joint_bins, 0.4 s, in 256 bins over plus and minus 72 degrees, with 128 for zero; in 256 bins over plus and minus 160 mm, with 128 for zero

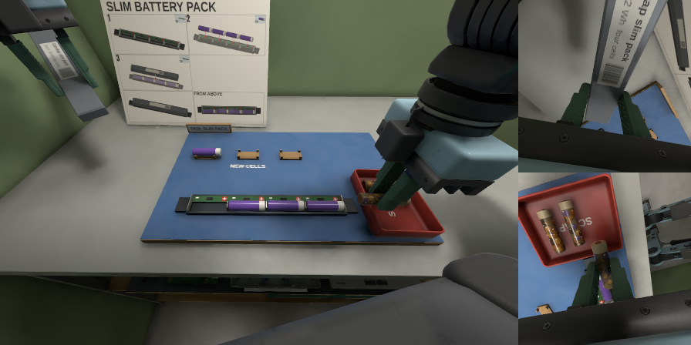R joints 141 58 -71 135 -58 105 8, 337 -228 88, -6 2 -100, -96 26 7, 17. L joints 149 28 -85 62 102 -112 -114, 616 230 179, 0 -1 -100, 48 -88 1, 39. Torso joints 246. Base. Head -13 49. Camera 238 -17 302, 64 -14 -75, -22 -98 0

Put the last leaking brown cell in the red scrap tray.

117 149 128 137 120 127 114 21 128 128 128 128 128 128 128 60 128 128 128 128 128 128
